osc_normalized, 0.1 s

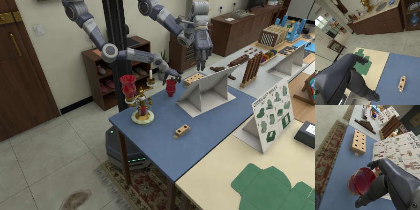R 176 326 119, 0 0 -100, -14 99 0, 96, tips 15 -12 123, 24 106 124, 6 106 125, -10 40 66, -21 39 59. L 564 338 471, 1 1 -100, -99 13 -1, 96, tips 15 10 123, 24 -103 125, 6 -104 125, -10 -40 66, -21 -40 59. Base. Camera 1386 -27 917, -76 16 -63, 20 98 0

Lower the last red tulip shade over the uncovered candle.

[0.000, 0.000, 0.000, 0.000, 0.000, 0.000, -1.00, 0.000, 0.000, 0.000, 0.000, 0.000, 0.000, 0.000, 0.000, 0.000, 0.000, 0.000, 0.000, 0.000, 0.000, 0.000, 0.000, 0.000, 0.000, 0.000, 0.000, 0.000, -1.00, 0.000, 0.000, 0.000, 0.000, 0.000, 0.000, 0.000, 0.000, 0.000, 0.000, 0.000, 0.000, 0.000, 0.000, 0.000, 0.000, 0.000, 0.000]
